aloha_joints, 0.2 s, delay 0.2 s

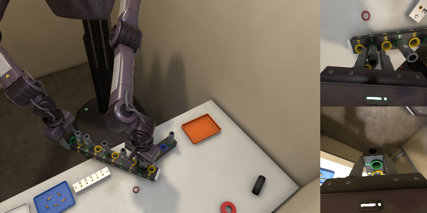R joints 62 14 -81 62 -65 -17 58, 550 -1 31, 8 23 -97, -94 34 0, 45. L joints 66 -5 31 17 72 -59 69, 646 284 75, -1 0 -100, -53 -85 1, 30. Torso joints 817. Camera 1006 301 820, -64 5 -77, -1 100 7
[1.147, -0.082, 0.535, 0.302, 1.257, -1.026, 1.207, 0.28, 1.091, 0.242, -1.410, 1.074, -1.132, -0.304, 1.012, 0.41, 0.817]

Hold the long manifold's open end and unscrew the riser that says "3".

[1.126, -0.083, 0.473, 0.328, 1.247, -1.083, 0.903, 0.28, 1.092, 0.241, -1.410, 1.073, -1.135, -0.303, 1.012, 0.32, 0.816]
